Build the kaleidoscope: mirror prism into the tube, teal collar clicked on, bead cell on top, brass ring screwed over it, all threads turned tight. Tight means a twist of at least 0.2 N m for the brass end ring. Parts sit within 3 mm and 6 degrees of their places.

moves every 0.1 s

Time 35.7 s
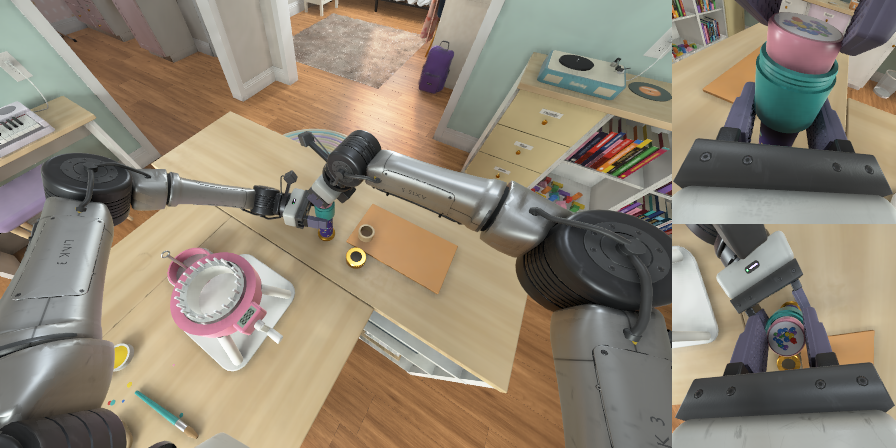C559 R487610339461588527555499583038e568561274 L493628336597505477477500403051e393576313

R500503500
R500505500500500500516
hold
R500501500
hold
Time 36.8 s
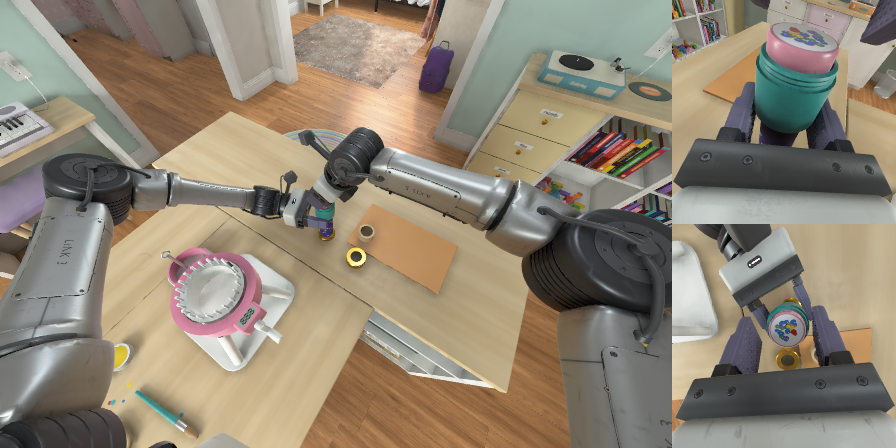C559 R489607338462589526553498585054e569559274 L493628336597505477477500403051e393576313

R523497479503483489518
R525511475502478487500
R525519476501477486500
R522525479501476486500
R520529480500476487500
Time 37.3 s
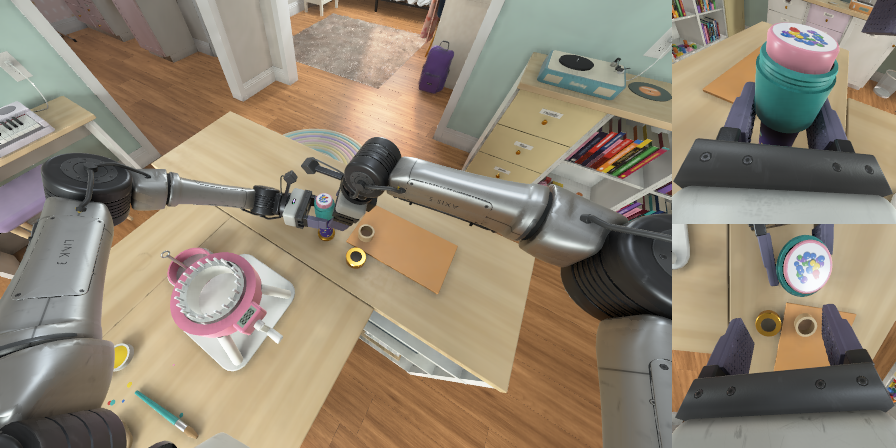C559 R501612326474595518517487598072e578557270 L493628336597505477477500403051e393576313

R519532482499476488500e506506498
R517532483499476488500
R515533485498475489500
R513535487497475489500
R511537490497475490500
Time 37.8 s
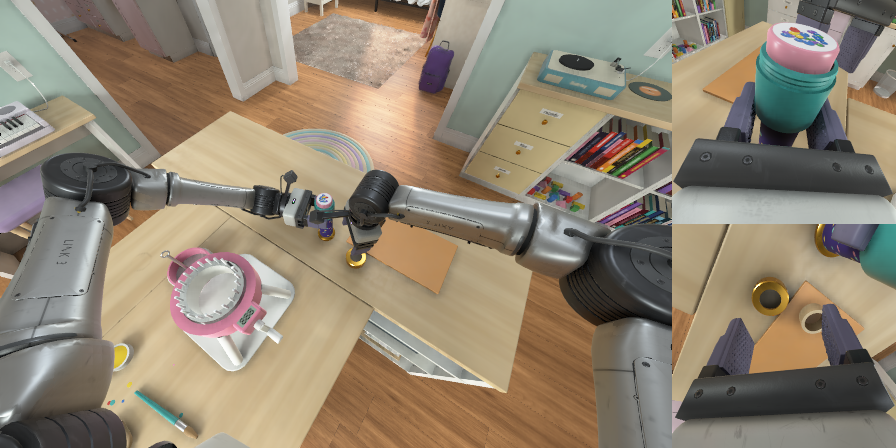C559 R509629318489599507472490595072e579562270 L493628336597505477477500403051e393575313

R508536492497476491500
R505531495496480492500
R503523497497485494500
R501513499498491497500
hold
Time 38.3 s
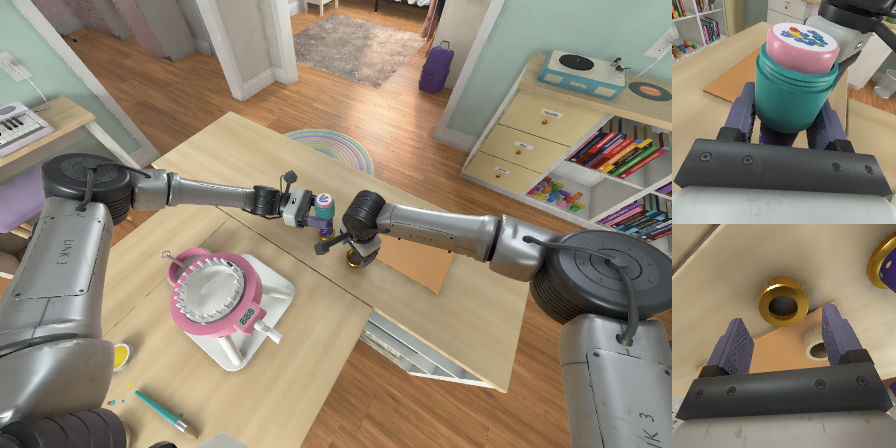C559 R512643316499600500442500582072e575569272 L493628336597505477477500403051e393576313

hold
hold
R500511500
R500522500501501499500
R500526500
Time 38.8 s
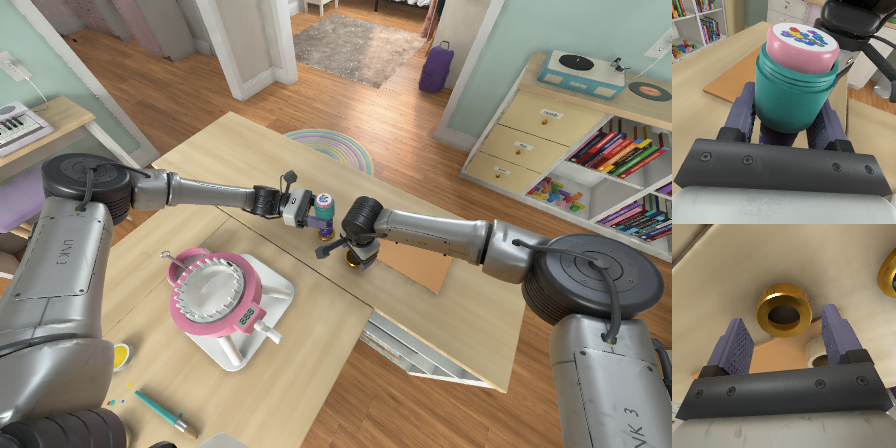C559 R512648316500600500443500582072e574571272 L493628336597505477477500403051e393575313

R499521500
R500513500
hold
hold
R500500500500500500479
hold
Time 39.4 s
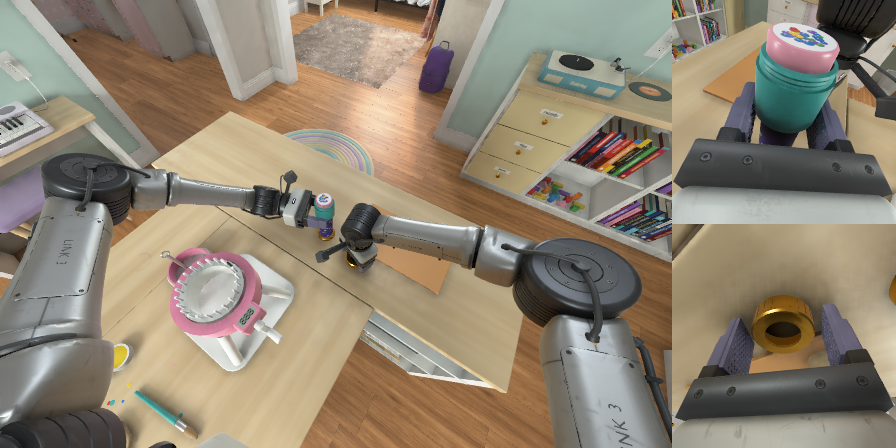C559 R512653316501600500443500582072e573575273 L493628336597505477477500403051e393575313

hold
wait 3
R500500500500500500492
hold
hold
R500483500500496500500
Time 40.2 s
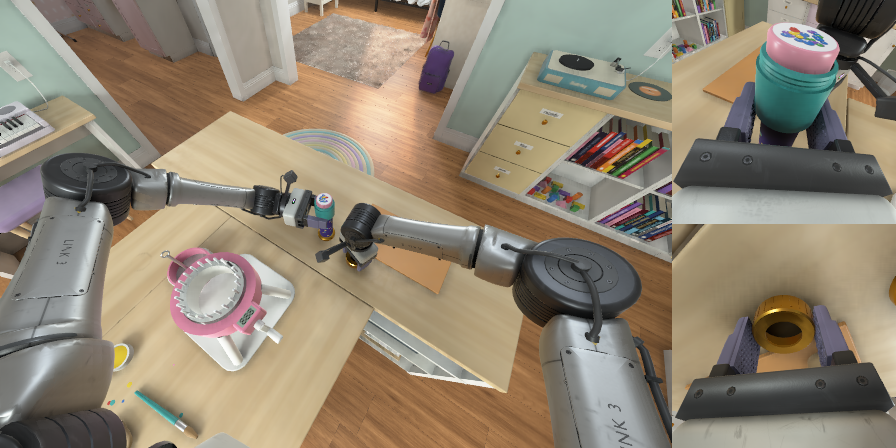C559 R512653316501600500443500582057e573575273 L493628336597505477477500403051e393575313

R499465501500491500500
R497449504500484500500
R495445505500479500500
R492442508500476500500e495466500
R489443511499475500500
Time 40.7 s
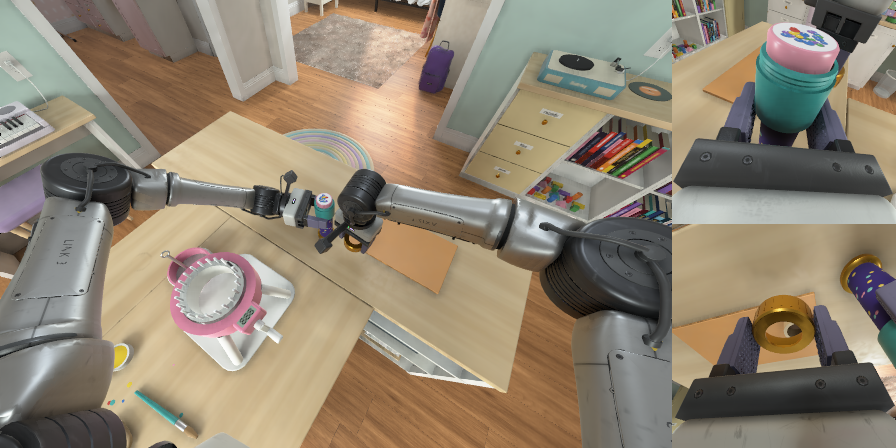C559 R509626318500600501419500559057e574561272 L493628336597505477477500403051e393575313

R484445516499474500500
R480447519500475500500
R475452523500475500500
R472459527500475500500
R470477528500478500500
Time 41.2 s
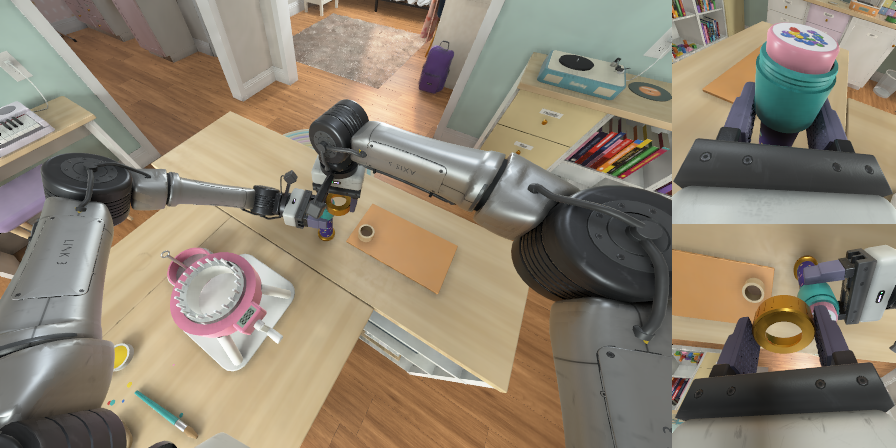C559 R497602330500600499402500518057e560551275 L493628336597505477477500403051e393575313

R473494526501481500500
R481513519501486500500
R489523511500491500500
R497520504
hold
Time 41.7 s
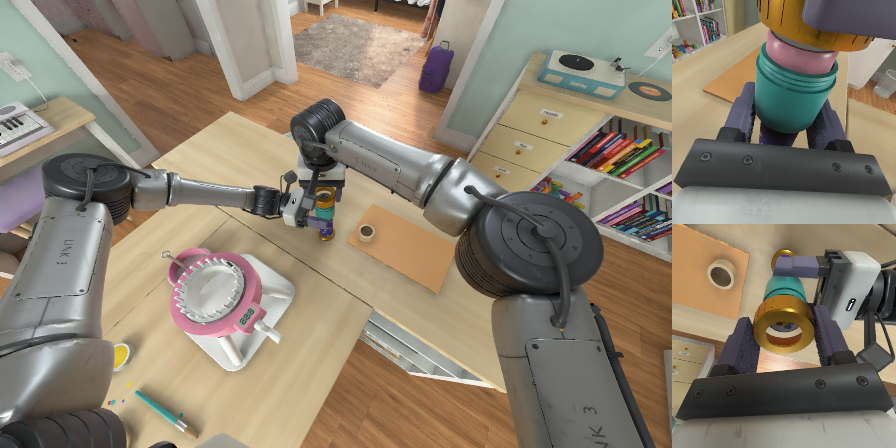C559 R490608337500600499400500500057e546557278 L493628336597505477477500403051e393576313

hold
hold
R499504502
R498509503
R498510502
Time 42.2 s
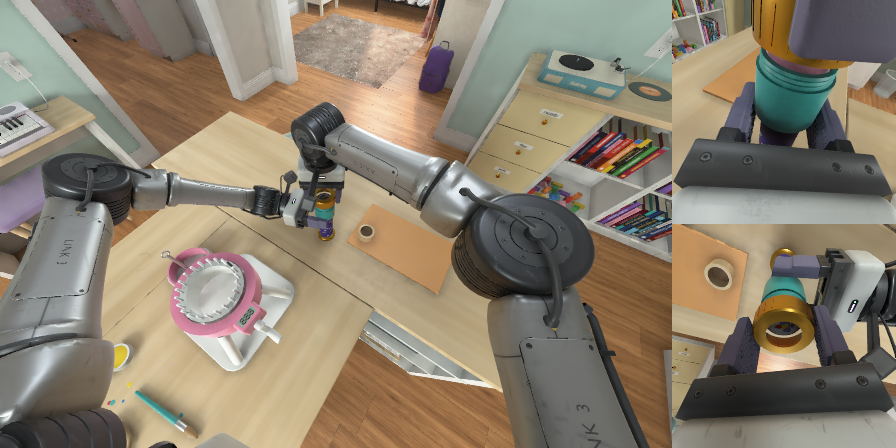C559 R490610337500600499400500500057e546558278 L493628336597505477477500403051e393576313

R500508500
R501506500
R501505500
R500503500
hold
hold
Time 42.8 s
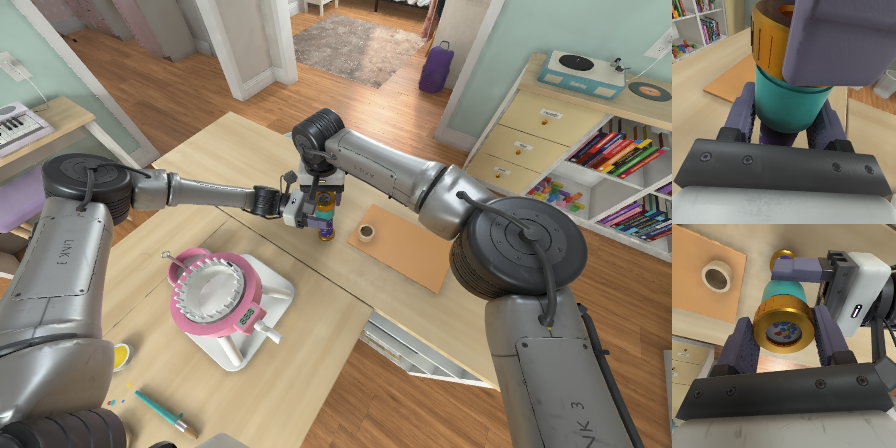C559 R490612337500600500400500501057e546560278 L493628336597505477477500403051e393576313

R500502500501515501500
R500502500501531501500
R500502500500544500500
R499502500500551500500
R500502500500554501500
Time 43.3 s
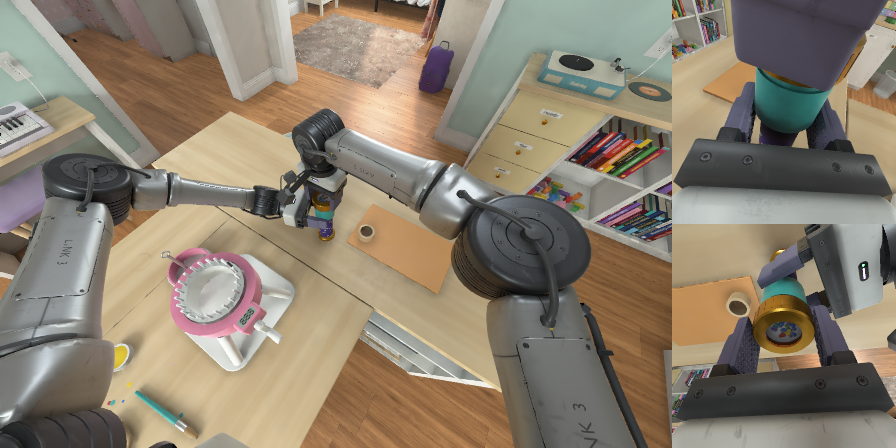C559 R490612337500600500420500560057e546559278 L493628336597505477477500403051e393576313

R500502500500555501500e499492499
R499502500500555501500
R499502500501556500500
R499501500501556500500
R499501500501556500500
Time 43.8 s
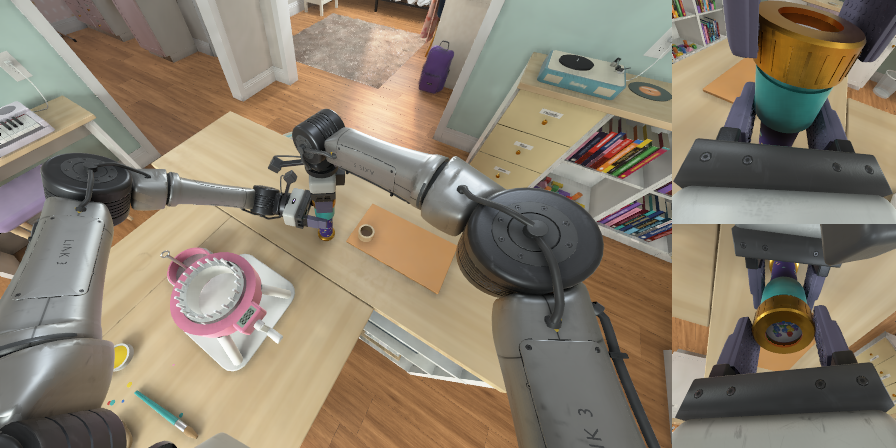C559 R490612337500600500504500600057e545555278 L493628336597505477477500403051e393576313

R499501501501556500500
R499501501501555500500
R500501501501556500500
R500501501501556500500
R500501501501556500500
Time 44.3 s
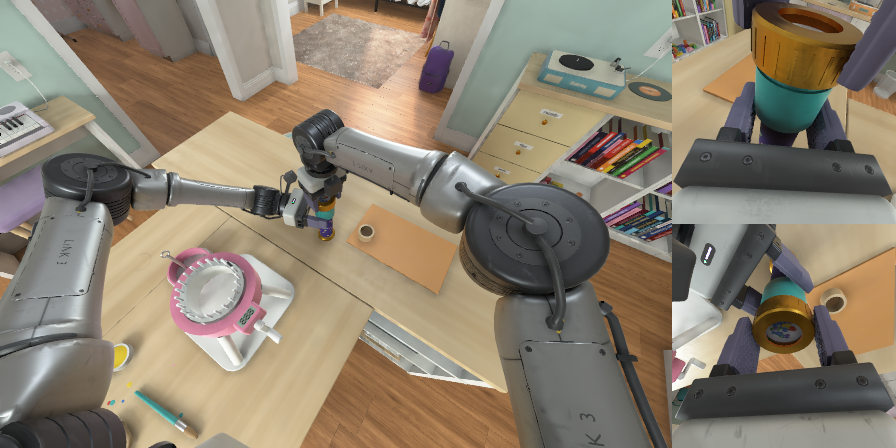C559 R490613337500600500585500553057e544553277 L493628336597505477477500403051e393576313

R500501501501555500500
R500501501501556500500
R500501501501556500500
R500501501500556500500
R500501501500555500500e494492498
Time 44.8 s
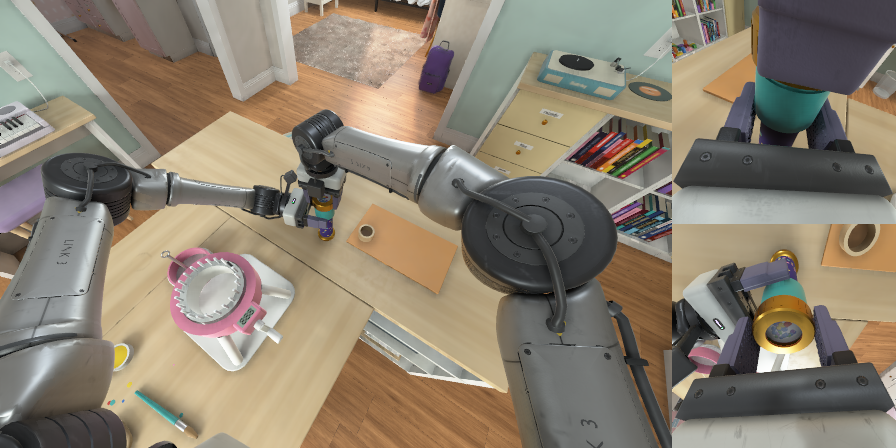C559 R490613337500600500592500460057e542550277 L493628337597505477477500403051e393576313

R500501501500555500500
R500501500500556500500
R500501500501556500500
R500501500500556500500e499499500
R500500501500556500500
